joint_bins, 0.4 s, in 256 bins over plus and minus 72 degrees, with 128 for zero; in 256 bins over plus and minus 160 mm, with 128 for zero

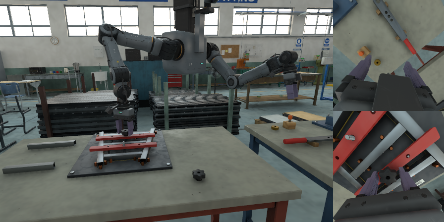R joints 62 128 -110 117 -45 -3 -33, 61 -600 59, 0 0 -100, -95 -31 0, 58. L joints 44 -11 -10 75 -2 -106 17, 658 76 208, 24 -7 -97, -1 -100 7, 94. Torso joints 491. Base. Camera 858 -1142 409, -66 71 -25, 74 68 -2

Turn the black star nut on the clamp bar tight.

115 125 131 128 138 130 50 156 128 128 128 128 128 128 128 255 130 128 128 128
